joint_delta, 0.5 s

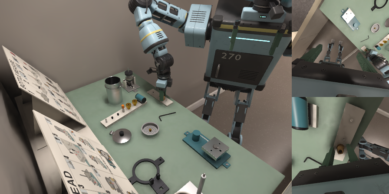R joints -16 127 2 136 82 -41 152, 313 -351 30, 1 0 -100, -100 -4 -1, 38. L joints 135 4 -71 75 -71 115 -101, 432 -16 400, 0 0 -100, 0 -100 0, 110. Torso joints 451. Camera 1119 -110 666, -73 -31 -61, -37 93 -3

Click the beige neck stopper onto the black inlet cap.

R500500500500500500500471
